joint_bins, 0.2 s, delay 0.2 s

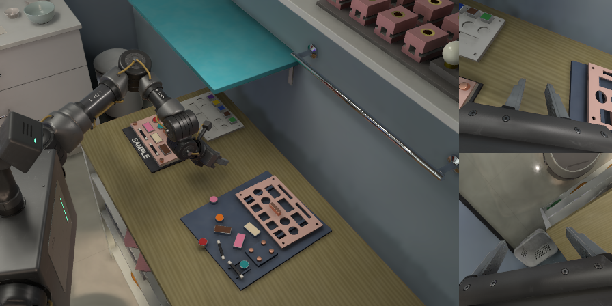R joints -18 134 22 114 -69 37 136, 416 -451 257, 0 0 -100, 0 100 0, 110. L joints 103 52 -118 117 -73 -46 5, 570 435 62, 61 35 -71, 51 -86 1, 38. Torso joints 621. Base. Camera 421 -803 1289, 10 71 -69, 99 -14 0

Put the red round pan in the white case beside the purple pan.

128 129 129 128 128 128 129 255 140 82 103 139 128 146 189 87 128 128 128 128
